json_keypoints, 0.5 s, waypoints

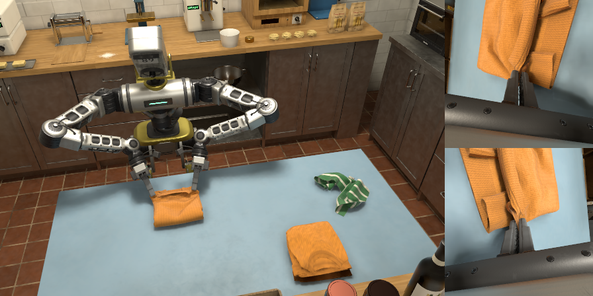R 399 -70 860, 67 29 -68, 71 0 70, 4. L 400 98 860, 67 -29 -68, -71 0 -70, 4. Base. Camera 1515 33 1932, -78 13 -62, 18 98 -2
{"right": {"points": [318.0, -105.0, 941.8, 390.3, -69.7, 852.0, 407.2, -69.7, 868.6]}, "left": {"points": [319.1, 133.0, 941.8, 390.9, 98.2, 851.4, 408.3, 98.1, 868.5]}, "base": [0.0, 0.0, 0.000]}

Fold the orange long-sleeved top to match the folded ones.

{"right": {"points": [310.0, -104.7, 945.3, 375.0, -69.3, 848.3, 406.5, -69.4, 879.5]}, "left": {"points": [311.1, 132.9, 945.7, 375.0, 98.2, 847.4, 408.5, 98.2, 880.5]}, "base": [0.1, 0.0, 0.000]}
